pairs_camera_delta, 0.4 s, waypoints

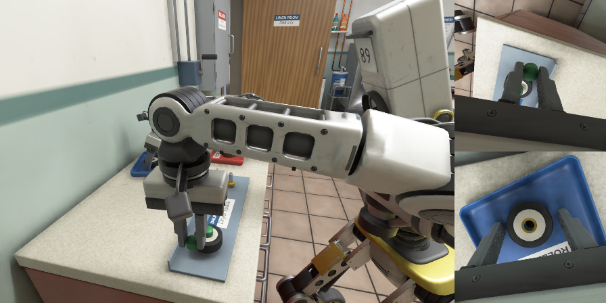R -264 32 795, -37 81 45, 15 -43 89, 74. L -58 143 366, 0 91 42, -99 -6 13, 20. Base. Camera 389, 0 -90 -43

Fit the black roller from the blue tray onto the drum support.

R: position x=+1 y=+0 z=+0 rotation rx=-0.4 ry=-0.1 rz=-0.1 grip=-36 | L: position x=+0 y=+0 z=+0 grip=-20 | base forward=+0 left=+0 turn_left=+0.0
